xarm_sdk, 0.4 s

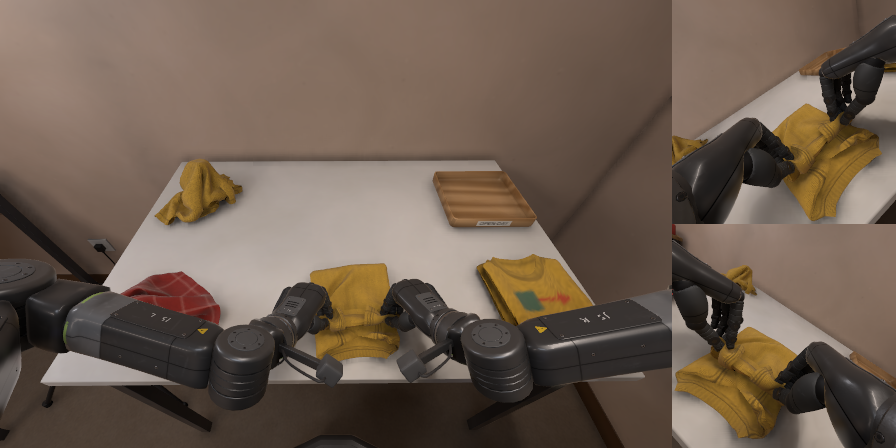R 366 -101 833, 21 27 -94, 93 26 28, 0, tips 16 36 125, 21 52 126, 1 50 126, -12 47 122, -28 49 110. L 359 21 833, 21 -27 -94, -93 24 -27, 0, tips 16 -39 125, 22 -53 126, 3 -52 126, -13 -47 122, -27 -49 109. Base. Head 0 42. Camera 110 -1 1347, 69 0 -72, 0 -100 0
right.set_servo_cartesian([366.2, -100.9, 833.2, 163.4, -11.5, 108.9])
right.set_gripper_position(0)
right.move_thumb(15.5, 36.1, 124.8)
right.move_index(20.7, 51.5, 126.0)
right.move_middle(1.5, 50.5, 125.8)
right.move_ring(-12.3, 46.8, 121.7)
right.move_little(-27.8, 49.3, 109.6)
left.set_servo_cartesian([359.4, 21.0, 833.3, -163.9, -11.5, -107.6])
left.set_gripper_position(0)
left.move_thumb(15.7, -39.0, 124.7)
left.move_index(21.5, -53.0, 126.4)
left.move_middle(2.8, -51.9, 125.7)
left.move_ring(-12.8, -47.1, 122.0)
left.move_little(-27.2, -49.3, 108.7)
base.move(0.0, 0.0, 0.0)
head.move(0.0, 41.9)

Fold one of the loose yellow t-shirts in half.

right.set_servo_cartesian([366.4, -100.9, 833.2, 163.5, -11.5, 108.9])
right.move_thumb(20.7, 79.5, 100.0)
right.move_index(18.7, 26.0, 112.8)
right.move_middle(4.6, 38.8, 118.9)
right.move_ring(-12.2, 47.6, 121.7)
right.move_little(-27.8, 49.7, 109.6)
left.set_servo_cartesian([360.9, 21.7, 833.3, -164.0, -11.5, -107.5])
left.move_thumb(21.5, -81.2, 99.4)
left.move_index(17.8, -26.0, 112.9)
left.move_middle(4.9, -39.2, 118.9)
left.move_ring(-12.7, -47.0, 122.0)
left.move_little(-27.1, -49.7, 109.2)
head.move(-0.2, 41.9)
